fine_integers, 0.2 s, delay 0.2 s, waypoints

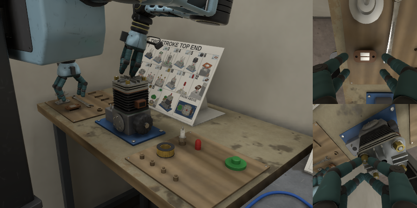R 395 80 194, -25 19 -95, -61 -79 1, 7, tips 18 -12 131, 19 12 131, -19 4 130, -19 -7 130. L 359 360 63, 0 0 -100, 98 -21 0, 64, tips 18 40 131, 19 -40 131, -19 -40 131, -19 40 131. Base. Camera -278 -561 412, 74 57 -34, 61 -79 0
39457,8036,19371,-28469,9806,4613,731,1787,-1169,13081,1857,1182,13054,-1857,401,13032,-1857,-656,13038,35893,36025,6252,24378,19758,-22,6386,1830,4013,13130,1857,-3993,13130,-1857,-3991,13081,-1857,3984,13094,0,0,0

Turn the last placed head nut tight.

39785,8155,19397,-27450,11801,4359,0,1836,153,12506,1857,-753,12099,-1857,-1450,11976,-1857,1221,12011,35906,35950,6276,24567,19595,-75,6409,1841,3973,13108,1857,-3970,13130,-1857,-4040,13066,-1857,4018,13094,54,-26,1
